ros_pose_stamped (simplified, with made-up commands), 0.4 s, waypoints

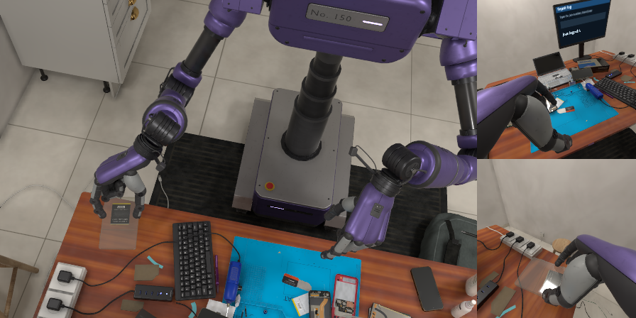R 804 -612 125, 45 10 -88, 21 -98 -1, 55, tips 27 27 218, 28 138 219, 11 79 109, -18 75 98, -39 74 89. L 761 71 176, 1 -41 -91, -100 -1 -1, 73, tips 26 -14 218, 26 -150 220, 11 -76 130, -17 -70 116, -37 -69 105. Camera 1466 -194 1694, -52 -4 -85, -18 98 7
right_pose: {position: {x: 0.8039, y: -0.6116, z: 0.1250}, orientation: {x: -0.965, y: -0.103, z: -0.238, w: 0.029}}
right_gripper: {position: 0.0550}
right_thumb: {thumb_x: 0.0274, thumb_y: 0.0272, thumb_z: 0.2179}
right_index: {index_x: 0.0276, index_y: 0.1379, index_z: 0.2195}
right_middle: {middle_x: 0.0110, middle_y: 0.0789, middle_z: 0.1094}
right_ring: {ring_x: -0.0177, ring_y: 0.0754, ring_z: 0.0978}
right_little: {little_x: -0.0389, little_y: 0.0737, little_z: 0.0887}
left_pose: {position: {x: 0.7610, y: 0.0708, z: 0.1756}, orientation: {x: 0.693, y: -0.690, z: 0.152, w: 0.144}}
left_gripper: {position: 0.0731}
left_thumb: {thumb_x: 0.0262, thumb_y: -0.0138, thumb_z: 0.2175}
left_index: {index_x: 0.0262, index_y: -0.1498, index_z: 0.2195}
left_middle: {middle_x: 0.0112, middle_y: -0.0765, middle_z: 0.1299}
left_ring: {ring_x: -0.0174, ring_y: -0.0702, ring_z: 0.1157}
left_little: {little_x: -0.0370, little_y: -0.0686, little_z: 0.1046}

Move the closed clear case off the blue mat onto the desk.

right_pose: {position: {x: 0.8046, y: -0.6766, z: 0.0807}, orientation: {x: -0.971, y: -0.017, z: -0.236, w: 0.001}}
right_gripper: {position: 0.0398}
right_thumb: {thumb_x: 0.0297, thumb_y: 0.0691, thumb_z: 0.2087}
right_index: {index_x: 0.0311, index_y: 0.0956, index_z: 0.2104}
right_middle: {middle_x: 0.0110, middle_y: 0.0781, middle_z: 0.1099}
right_ring: {ring_x: -0.0181, ring_y: 0.0759, ring_z: 0.0976}
right_little: {little_x: -0.0382, little_y: 0.0736, little_z: 0.0886}
left_pose: {position: {x: 0.7612, y: 0.0710, z: 0.1758}, orientation: {x: 0.693, y: -0.690, z: 0.152, w: 0.144}}
left_thumb: {thumb_x: 0.0263, thumb_y: -0.0136, thumb_z: 0.2175}
left_index: {index_x: 0.0264, index_y: -0.1499, index_z: 0.2196}
left_middle: {middle_x: 0.0112, middle_y: -0.0759, middle_z: 0.1294}
left_ring: {ring_x: -0.0175, ring_y: -0.0702, ring_z: 0.1152}
left_little: {little_x: -0.0371, little_y: -0.0688, little_z: 0.1039}
